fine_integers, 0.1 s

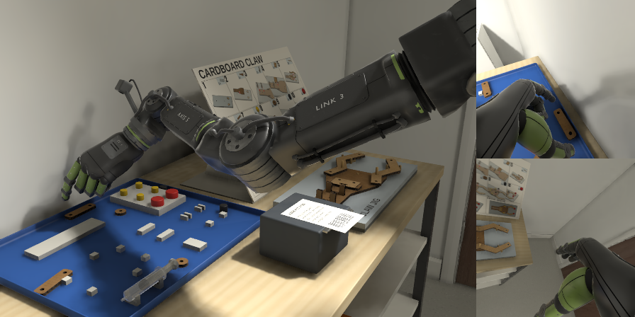R 381 -138 362, 0 0 -100, 100 0 0, 96, tips 15 -12 123, 21 106 124, 4 106 125, -13 107 122, -28 104 102. L 521 676 57, 42 30 -85, 55 -84 -3, 53, tips 15 -1 124, 15 -93 125, 6 -44 75, -10 -40 66, -22 -39 59. Base. Camera -465 675 450, 90 -28 -33, -29 -96 0
38063,-13799,36229,22215,22209,-39,9600,1497,-1204,12306,2112,10565,12424,396,10633,12532,-1254,10668,12163,-2814,10436,10223,52062,67573,5653,-27486,-8073,-7591,5266,1502,-83,12426,1539,-9313,12510,650,-4386,7467,-986,-4030,6601,-2152,-3872,5944,0,0,0

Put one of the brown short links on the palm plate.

38041,-13805,36234,22215,22211,-27,9600,1492,-1200,12307,2112,10562,12425,393,10631,12533,-1256,10666,12164,-2816,10434,10224,52032,67685,5401,-26645,-9578,-7909,5208,1497,-114,12404,1544,-9317,12508,651,-4387,7478,-994,-4044,6576,-2110,-3882,5920,-2,5,1
